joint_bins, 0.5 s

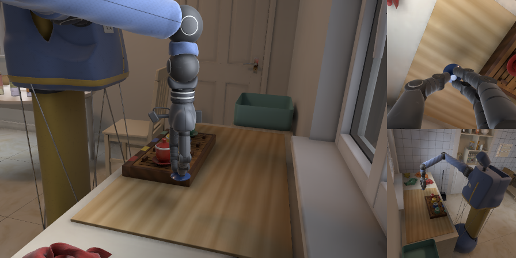R joints 108 78 -120 108 -77 -1 8, 610 -614 134, 2 0 -100, -35 94 -1, 3, tips 0 -13 177, 15 12 179, -15 11 178. Torso joints 756. Base. Camera 760 -1348 475, -16 94 -30, 98 18 4

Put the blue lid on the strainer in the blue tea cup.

124 112 140 171 123 126 186 0 128 128 128 128 128 128 128 128 128 132 128 128 128
